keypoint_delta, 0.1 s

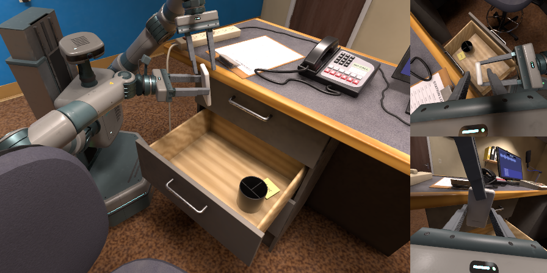R 15 508 782, 95 14 28, 28 1 -96, 67. L 18 446 787, 21 91 -35, -96 12 -26, 51. Camera 908, 3 69 72, 100 -5 0

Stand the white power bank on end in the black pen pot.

R500500500503499490497499510 L502508497499499500499499500
